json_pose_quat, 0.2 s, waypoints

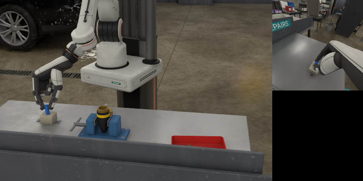R 614 80 918, 38 19 -90, 44 -90 -1, 0, tips 21 51 176, 23 82 178, 9 63 100, -14 57 89, -30 56 80. Base. Camera 1589 1075 1521, -79 -48 -38, -52 86 -2
{"arm": {"position": [0.614, 0.080, 0.918], "rotation": [0.051, -0.951, -0.218, -0.212], "gripper": 0.000, "thumb": [0.021, 0.051, 0.176], "index": [0.023, 0.082, 0.178], "middle": [0.009, 0.063, 0.100], "ring": [-0.014, 0.057, 0.089], "little": [-0.030, 0.056, 0.080]}, "base": [0.000, 0.000, 0.000]}

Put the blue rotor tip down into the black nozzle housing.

{"arm": {"thumb": [0.022, 0.063, 0.173], "index": [0.024, 0.071, 0.174], "middle": [0.009, 0.063, 0.096], "ring": [-0.014, 0.058, 0.085], "little": [-0.029, 0.057, 0.077]}}
